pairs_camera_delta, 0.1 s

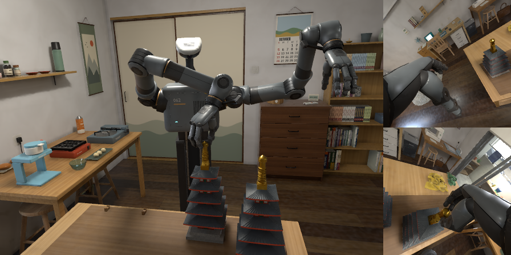R 47 57 919, 5 96 27, -81 20 -55, 29, tips 16 24 122, 26 71 124, 6 69 123, -13 41 59. L 487 -134 889, 4 96 28, 2 -28 96, 96, tips 17 13 122, 29 -106 123, 6 -107 125, -18 -107 121. Base. Camera 681, -4 -96 -28

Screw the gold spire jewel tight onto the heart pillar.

R: position x=-1 y=-1 z=+2 rotation rx=-1.0 ry=-23.9 rz=-7.4 grip=+5 thumb thumb_x=+1 thumb_y=-3 thumb_z=+1 index index_x=+0 index_y=+1 index_z=+0 middle middle_x=+0 middle_y=+2 middle_z=+1 ring ring_x=+0 ring_y=-1 ring_z=+6 | L: position x=-1 y=-1 z=+0 rotation rx=+0.0 ry=+0.0 rz=-0.1 | base forward=+0 left=+0 turn_left=+0.0
